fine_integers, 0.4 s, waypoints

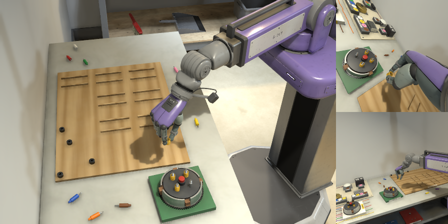R 634 170 999, 1 -1 -100, 96 27 0, 0, tips 15 38 121, 16 62 122, 7 32 71, -8 28 65, -17 31 56. Base. Camera 997 916 1847, -32 -67 -67, -90 43 0
63441,17043,99907,18889,25001,-22,0,1544,3784,12150,1580,6183,12206,670,3201,7107,-818,2820,6499,-1685,3122,5645,0,0,0

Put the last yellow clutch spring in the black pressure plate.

62616,27989,98907,18914,25082,45,20,1604,4595,11856,1683,5358,12008,664,3190,7075,-830,2827,6348,-1652,3119,5713,0,-13,0
